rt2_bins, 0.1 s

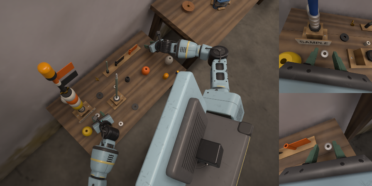R 579 -616 658, 64 -28 -71, -40 -92 0, 45. L 604 16 655, 65 -28 -71, -40 -92 -1, 47. Base. Camera 406 117 1698, 4 -33 -94, -87 -48 13

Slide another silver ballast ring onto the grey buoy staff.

0 128 128 128 128 128 128 150 129 127 123 128 128 128 146 128 128 128
